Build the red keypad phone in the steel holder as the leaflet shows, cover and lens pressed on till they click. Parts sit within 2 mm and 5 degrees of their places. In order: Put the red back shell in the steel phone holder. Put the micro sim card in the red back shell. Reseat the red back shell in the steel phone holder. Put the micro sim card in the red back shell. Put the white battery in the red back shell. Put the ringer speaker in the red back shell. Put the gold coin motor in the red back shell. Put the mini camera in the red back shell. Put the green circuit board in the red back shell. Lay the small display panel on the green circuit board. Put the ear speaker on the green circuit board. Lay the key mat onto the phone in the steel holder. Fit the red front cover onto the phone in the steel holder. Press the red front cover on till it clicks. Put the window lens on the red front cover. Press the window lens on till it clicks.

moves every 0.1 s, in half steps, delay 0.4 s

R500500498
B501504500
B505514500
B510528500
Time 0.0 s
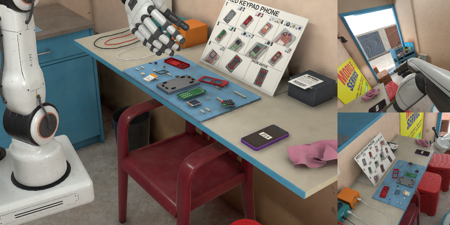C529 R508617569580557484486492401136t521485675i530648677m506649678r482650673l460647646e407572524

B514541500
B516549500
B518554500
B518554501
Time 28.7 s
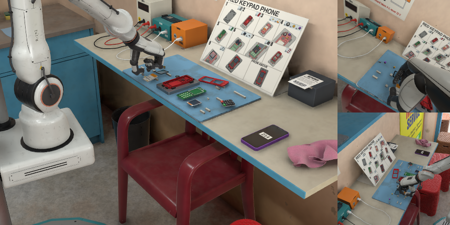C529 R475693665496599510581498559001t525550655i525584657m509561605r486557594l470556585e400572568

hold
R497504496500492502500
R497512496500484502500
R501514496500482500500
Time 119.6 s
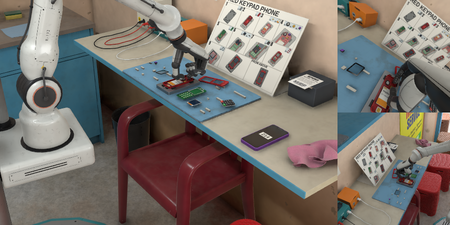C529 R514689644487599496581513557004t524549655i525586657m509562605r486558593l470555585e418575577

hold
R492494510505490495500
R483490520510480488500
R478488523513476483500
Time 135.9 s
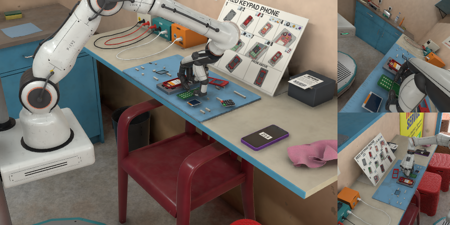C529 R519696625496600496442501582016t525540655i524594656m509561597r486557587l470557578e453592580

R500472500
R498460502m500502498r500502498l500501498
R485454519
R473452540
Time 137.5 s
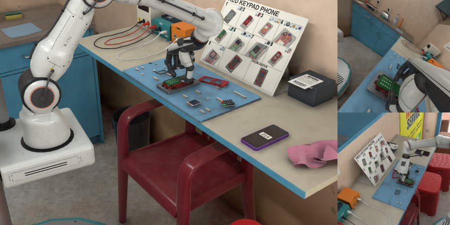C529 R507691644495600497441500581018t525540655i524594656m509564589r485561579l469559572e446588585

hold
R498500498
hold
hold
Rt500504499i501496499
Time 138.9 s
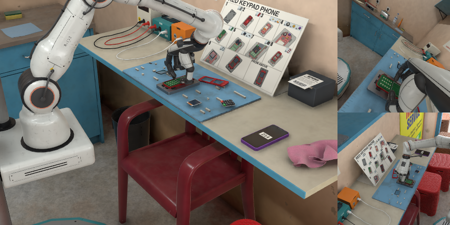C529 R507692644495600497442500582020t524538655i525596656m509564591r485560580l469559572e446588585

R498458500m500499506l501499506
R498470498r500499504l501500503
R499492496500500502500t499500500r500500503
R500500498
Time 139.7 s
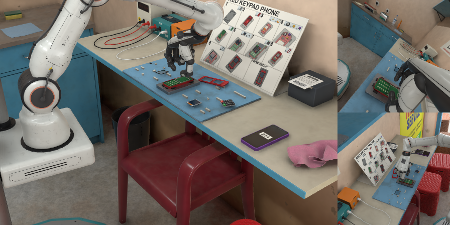C529 R507685644495600497442499582021t524537655i524596656m509562605r486556593l470556584e444587584

R505486454515500475500
R508488446517500470500
R513490432512500469500
R519492421507500474500
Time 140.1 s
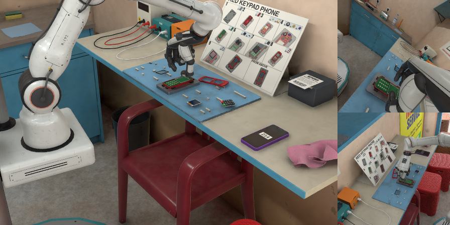C529 R508684641502600502442500582020t524538655i524596657m509562605r486557594l470556584e440584581

R526496413498500490500
R529502417488500511500
R531508429482500524500
R528512444481500530500
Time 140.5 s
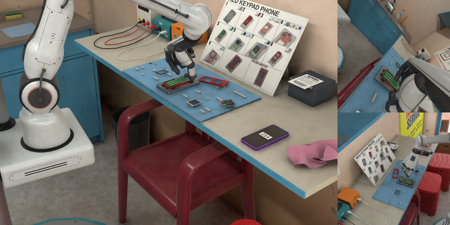C529 R513682627524596512443504582019t524538655i524596657m509562605r486557594l470556584e428577573

R524520455482500532500
R519530464484500532500
R510536480490500520500
R501532494
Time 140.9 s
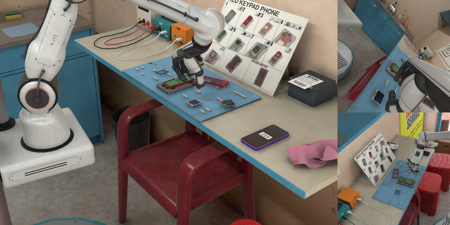C529 R518683611511599503442504581019t524538655i524596657m509562605r486557594l470556584e439582571

R496518499
hold
hold
hold
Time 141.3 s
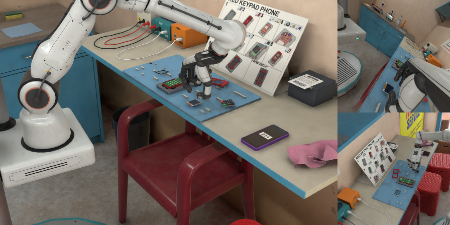C529 R520690606496600496441501581019t524538655i524596657m509562605r486557594l470556584e451589572

R500508500
R498516500
R498518498
R498514498
R498510498
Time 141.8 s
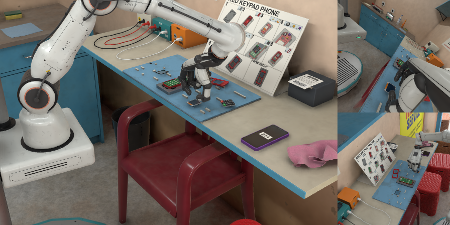C529 R520691606496600496441501581019t524538655i524596657m509562605r486557594l470556584e451589572

R498508498
R498504498
hold
hold
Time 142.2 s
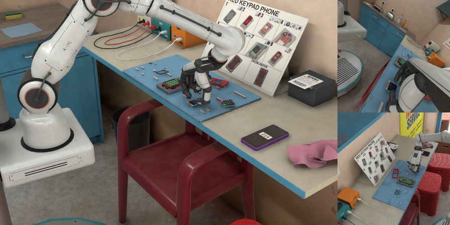C529 R520695606496600496441501581019t524538655i524596657m509562605r486557594l470556584e452590573

Rt500502500i500497500
Rt501504500i501495500
Ri501495500
Rt500503500i500495500
Rt500498500i500499500
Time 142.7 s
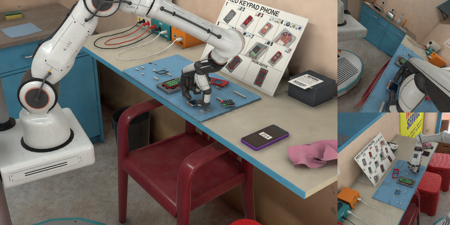C529 R520696606496600496441501581019t524538655i524596657m509562605r486557594l470556584e452590573

Rt500500499i501497498m500500498r500500498l500500499
Rt500501499i501497498m500499495r500500496l500500496
Rt500503499i500496499r500500496
Rm500500495r500500496l501501496
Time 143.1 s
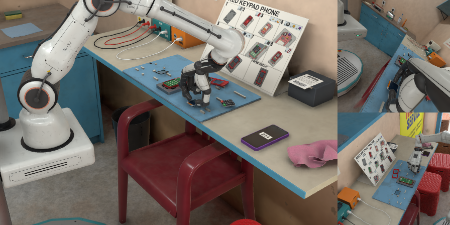C529 R520696606496600496441501581015t524541655i524592657m509562605r486557594l470556584e452590573

Rm500500496r500500496l501501497
Rm500500496r500501496l500501497
Rm500501497l500501497
R498492498m500501497r499501498
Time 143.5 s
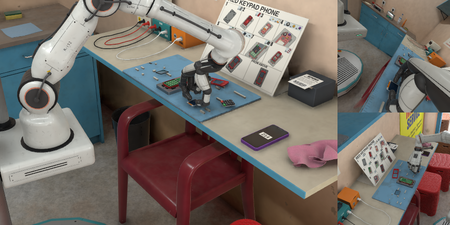C529 R520696606496600496441501581015t524540655i525590657m509561600r486557590l470556581e452590573

R498484500r499502498
R500468500
R499456504
R490452534
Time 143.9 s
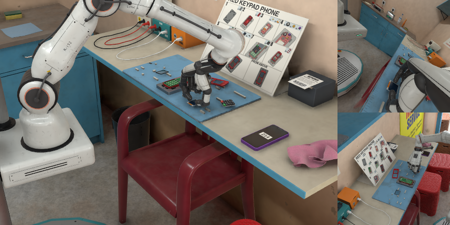C529 R520695606496600496441501581015t524539655i524590657m509562595r486558585l470557577e452590572

R483458569
R477476592498500502500
R475492601
R474500605
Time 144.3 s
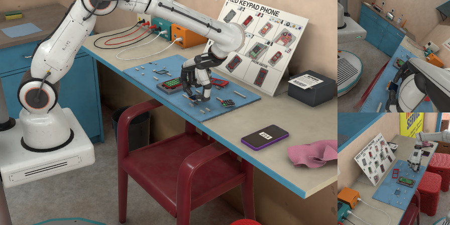C529 R520688607497600496441501581015t524539655i524590657m509562594r486559584l470558576e449588573

R475500601
R477508592502502500500
R483518579
R489530547
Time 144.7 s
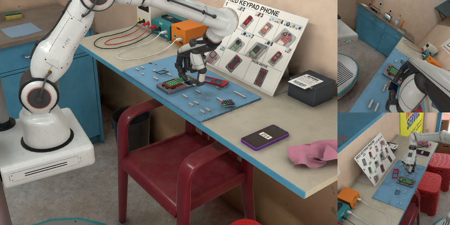C529 R515684627495600495441502581015t524539655i524590657m509562594r486559584l470558576e448588581

R494532513
R497522496
R499506496
hold
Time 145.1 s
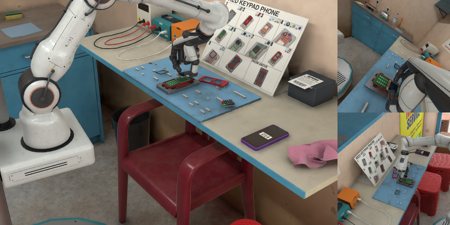C529 R511687646495600494442502581015t524540655i524590657m509562594r486559584l469558576e448590588

hold
R500504498500500502500
R500506498499500504500
R500506498
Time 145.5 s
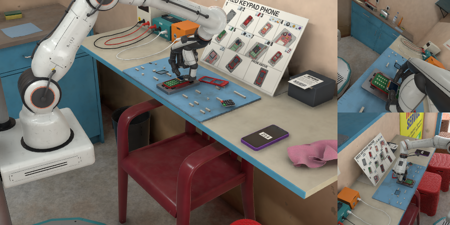C529 R511691647495600495442501581015t524539655i524590657m509562594r486559584l469558576e449591588

R500500498
hold
hold
R498498498498500500500t500503499i500498499
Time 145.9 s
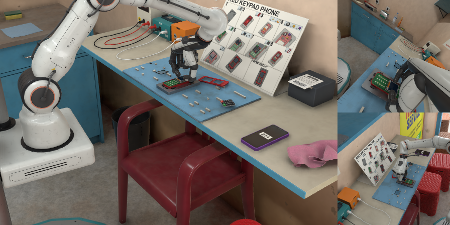C529 R511692647493600494442501581015t524539655i524590657m509562594r486559584l469558576e450592588

Rt500501500i500499500
Rt500499500i500501500
Rt500498500
Rt500497500i500503500
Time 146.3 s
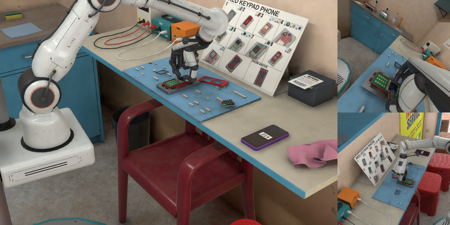C529 R511692647493600494442501581015t524540655i524590657m509562594r486559584l470558576e450592588

Rt500499500i500504500m500499505r500499503l500499502
Rm500499508r500497505
Rt500501500m500500508r500497505l500499502
R500498498m500501506r500498504l500500502
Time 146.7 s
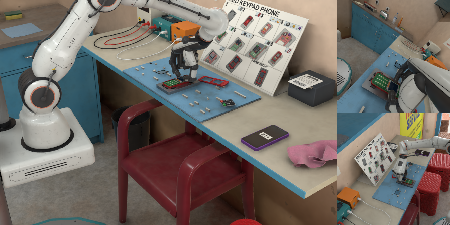C529 R511692647493600494442501581018t524538655i524592657m509562594r486559584l469558576e450592588

R500492498r500500503l501500502
R500482498m500500502r500500503l501500502
R500466498r500501502l500500502
R500458498r500501502l500500502
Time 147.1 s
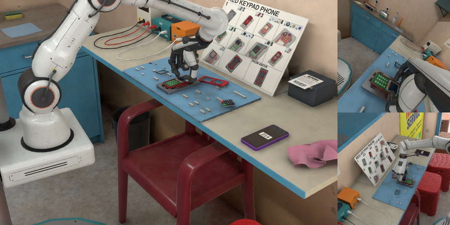C529 R511692647493600494442501581019t524538655i524595657m509562603r486556590l469557579e450592588

R498468500l500500502
Rl501500502
hold
Rl501499502
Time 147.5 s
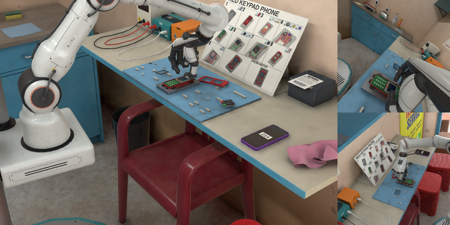C529 R511686647493600494442501581019t524538655i524595657m509562605r486557593l469557581e449590588

R496498499502500498500t500503500i500497500
R487494509508500490500t500508500i500494500
R480490520515498481500t500510500
R473486528519498474500t500502500i500494500
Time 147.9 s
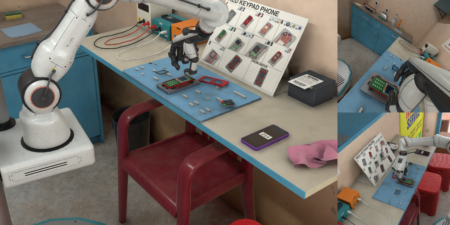C529 R511684647493600494442501581019t524538655i524595657m509562605r486557594l470556584e448590588

R470488532523498471500t500499500i501495500
R466488535525496471500t500499500
R464490536525496473500t500502499
R460490545528496474500t500500499i500499499
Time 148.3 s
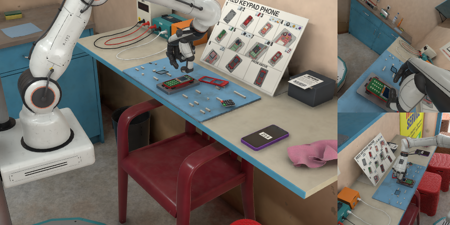C529 R508683652505600503441501581007t524546655i525589657m509562605r486557594l470555584e440584585

R457492553526496477500t500502499i500496498m500500498r500500498l500500499
R450494567520494486500t500502501i500499500m500500501r500501500l500500501
R446496576513492495500t500501500i500499500m500500501r500501500l501500500
R449500581502492508500t500503499i500498499m500500497r500501497l500501497
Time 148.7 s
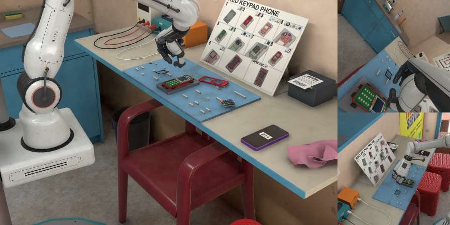C529 R501681662525594522439498579006t524546654i526585657m509562605r486557594l470555584e426577580

R453502583487492519500t500501500i500501500m500501500r500499500l501500500
R463504572478494525500l500500501
R471506559476496525500r500500502
R475508552476496525500
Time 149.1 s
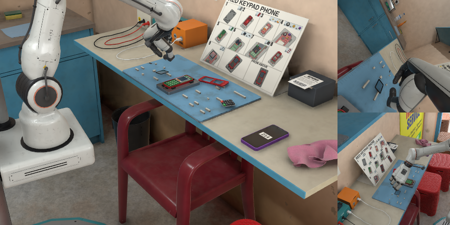C529 R490681678528591530435494576003t524548654i526584656m509561604r486558592l470556584e422577583

R479510547476496523500
R480518545474496521500
R481526538477498519500
R488532521488500511500
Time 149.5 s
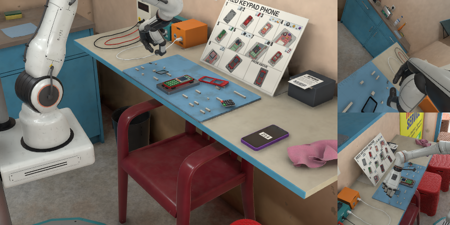C529 R483683692510599513433497574004t524548655i526585657m509562605r486557593l470556585e431584596

R494530503496500503500
R499518496
hold
hold
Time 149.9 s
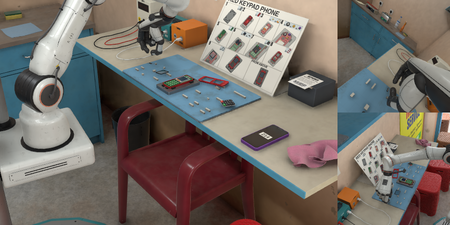C529 R478689699497600495432501573004t524548655i526585657m509562605r486557594l470556585e439594609

hold
hold
hold
hold
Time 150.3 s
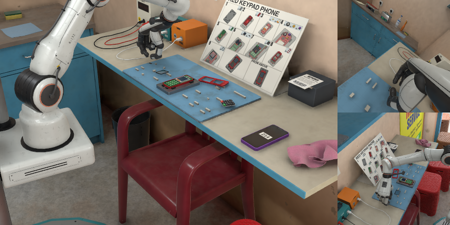C529 R478691699497600496432501573004t524548655i526585657m509562605r486557594l470556585e439595609

hold
R499508496
R499518496
R499524496
R499522496
R497514496
R497508496
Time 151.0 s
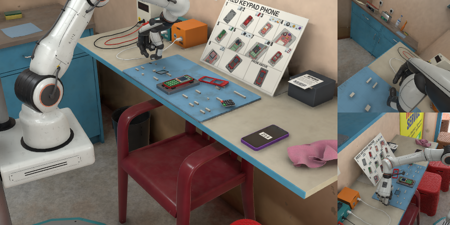C529 R478693699497600496432501573004t524548655i526585657m509562605r486557594l470556585e440595609

hold
R500500498
hold
Rt500505500i500495500
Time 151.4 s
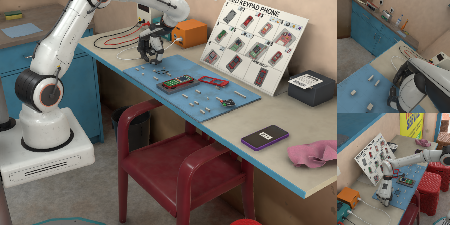C529 R478697698497600496432501573004t524549655i526585657m509562605r486557594l470556585e440596610

hold
Ri500495500
Rt499498500i500499500
Rt500500499i501498498m500500499r500500499l500500499
Rm500500497r500500497l500500497
Rt500501500i500498499m500500496r500500496
